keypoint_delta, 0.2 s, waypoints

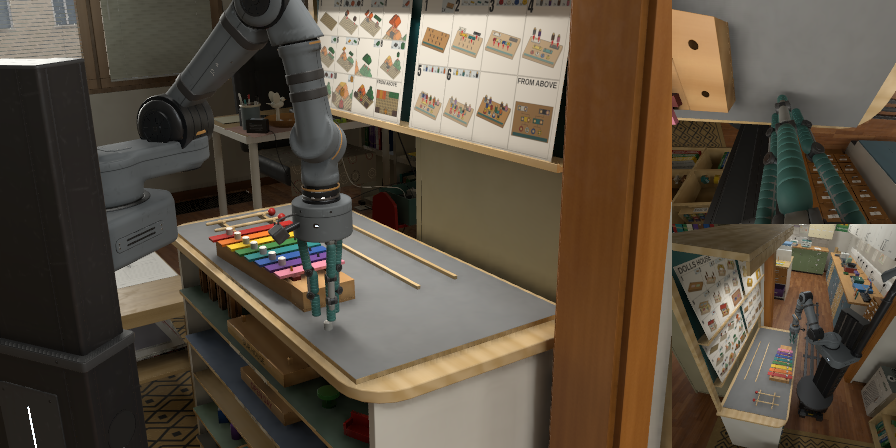R -38 538 1192, 0 100 0, 98 0 -18, 24. Base. Camera 586, -1 31 95, 100 4 0

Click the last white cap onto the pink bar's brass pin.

R501504500499501498499501498 B500500500
